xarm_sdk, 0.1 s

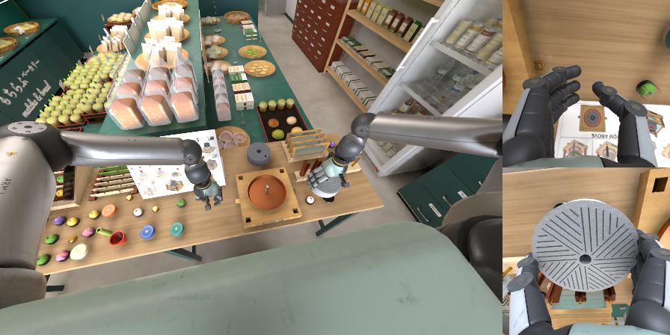R 420 -413 146, 0 -1 -100, 1 100 -1, 126, tips 0 -77 144, 23 68 147, 0 73 146, -23 68 147. L 443 100 110, -1 0 -100, 0 100 0, 16, tips 0 18 145, 23 -16 146, 0 -16 146, -23 -17 146. Base. Camera 126 -18 802, 54 -10 -84, -19 -98 0
right.set_servo_cartesian([420.0, -412.5, 145.7, -179.3, -0.2, 179.7])
right.set_gripper_position(850)
right.move_thumb(0.0, -77.4, 143.6)
right.move_index(23.0, 67.7, 147.0)
right.move_middle(0.0, 72.9, 146.3)
right.move_ring(-23.0, 67.6, 146.9)
left.set_servo_cartesian([443.4, 100.1, 109.6, 179.9, -0.5, 179.7])
left.set_gripper_position(108)
left.move_thumb(0.0, 17.7, 144.6)
left.move_index(23.0, -15.9, 146.3)
left.move_middle(0.0, -16.1, 146.3)
left.move_ring(-23.0, -16.5, 146.2)
base.move(0.0, 0.0, 0.0)

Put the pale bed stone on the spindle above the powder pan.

right.set_servo_cartesian([426.6, -359.3, 163.7, -179.6, -0.2, 179.8])
right.set_gripper_position(793)
right.move_thumb(0.0, -22.5, 149.6)
right.move_index(23.0, 36.4, 150.2)
right.move_middle(0.0, 43.0, 152.3)
right.move_ring(-23.0, 36.2, 150.1)
left.set_servo_cartesian([443.0, 100.7, 109.3, 179.9, -0.5, 179.7])
left.set_gripper_position(109)
left.move_thumb(0.0, 17.9, 144.5)
left.move_index(23.0, -16.5, 146.3)
left.move_middle(0.0, -16.0, 146.3)
left.move_ring(-23.0, -16.4, 146.3)
base.move(-0.1, 0.0, 0.0)
